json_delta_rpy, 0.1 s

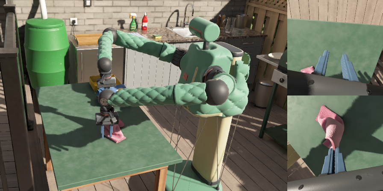R 709 -33 1038, -8 9 -99, 95 -31 -11, 3. L 829 309 1004, 1 0 -100, 98 -18 1, 30. Base. Camera 1232 1521 1856, -40 -81 -44, -91 41 7

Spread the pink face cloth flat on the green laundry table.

{"right": {"position": {"x": 7.4, "y": -7.0, "z": -9.7}}}
